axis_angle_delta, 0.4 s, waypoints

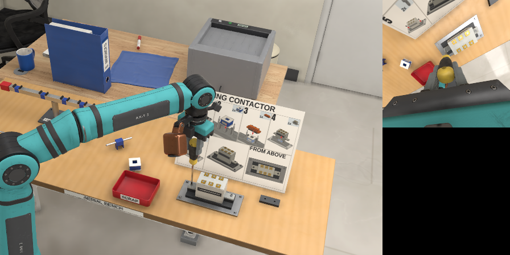R 543 -357 213, 0 0 -100, -23 -97 0, 31. Camera -531 -771 1230, 72 29 -63, 41 -91 6

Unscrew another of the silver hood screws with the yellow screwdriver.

position: 0.0 -0.2 -0.2; rotation: 0.00 0.00 1.00 53.9; gripper: 2.2
